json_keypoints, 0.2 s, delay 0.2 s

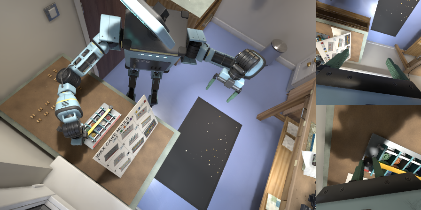R 588 -367 923, 0 1 -100, -100 -5 0, 25. L 402 325 1279, 29 -17 -94, 51 86 0, 110. Base. Camera 799 -103 1974, -40 16 -90, -1 98 18
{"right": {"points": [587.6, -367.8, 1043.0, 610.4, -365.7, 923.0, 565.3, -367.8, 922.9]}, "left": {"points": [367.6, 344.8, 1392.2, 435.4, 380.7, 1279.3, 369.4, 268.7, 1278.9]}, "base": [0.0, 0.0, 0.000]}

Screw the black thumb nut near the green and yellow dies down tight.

{"right": {"points": [587.6, -367.8, 1043.0, 616.0, -366.2, 923.1, 559.8, -367.1, 922.9]}, "left": {"points": [367.6, 344.8, 1392.2, 435.4, 380.8, 1279.3, 369.4, 268.8, 1278.9]}}
